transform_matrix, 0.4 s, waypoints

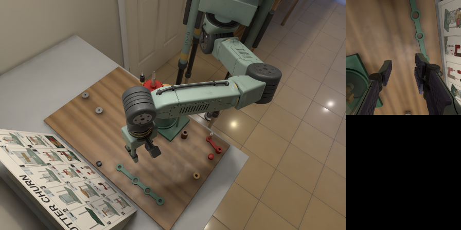R 762 -83 138, -1 0 -100, 84 -54 -1, 41. Base. Camera 1025 50 807, -54 -11 -84, -36 93 11
matrix: 0.537 0.844 -0.006 0.762 0.844 -0.537 0.000 -0.083 -0.003 -0.005 -1.000 0.138; gripper: 0.041
base: 0.000 0.000 0.000

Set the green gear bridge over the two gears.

matrix: 0.269 0.963 0.003 0.827 0.963 -0.269 0.003 -0.055 0.004 0.002 -1.000 0.088
